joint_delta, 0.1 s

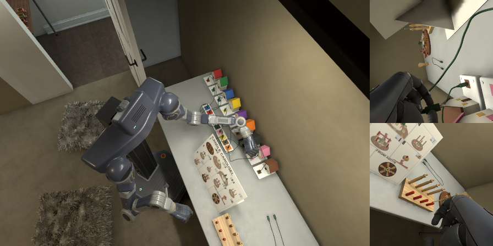R joints 53 32 -56 130 25 -103 -13, 422 -215 262, 17 -30 -94, 86 51 -1, 11, tips 18 28 106, 17 66 108, 6 43 74, -10 40 66, -21 39 60. L joints 54 35 -35 67 76 -61 -133, 624 369 154, 81 14 -56, -20 98 -4, 1, tips 18 -34 106, 19 -56 109, 7 -44 65, -10 -42 58, -21 -41 53. Torso joints 616. Base. Camera 525 -279 1607, -26 37 -89, 85 52 -3

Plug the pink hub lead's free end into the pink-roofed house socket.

R500500500500500500500499t500500500i500500500m500500500r500500500l500500500 L490483505446527527422499t500495499i501504498m500500500r500500500l500500500 B500500500
